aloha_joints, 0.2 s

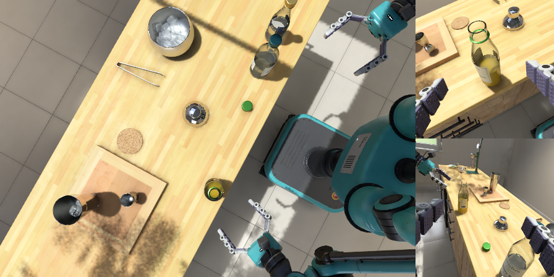R joints 29 -5 128 82 94 93, 427 -111 355, 43 89 -15, 90 -44 -6, 116. L joints 53 8 138 53 75 101, 450 409 198, 77 -25 -58, -31 -95 0, 116. Torso joints 204. Camera 600 288 1101, 4 -5 -100, -88 -47 -1
[0.928, 0.141, 2.408, 0.927, 1.307, 1.764, 1.00, 0.513, -0.089, 2.226, 1.422, 1.632, 1.617, 1.00, 0.204]

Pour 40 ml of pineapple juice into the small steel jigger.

[0.930, 0.249, 2.522, 0.992, 1.326, 1.730, 1.00, 0.514, -0.088, 2.227, 1.424, 1.634, 1.616, 1.00, 0.204]
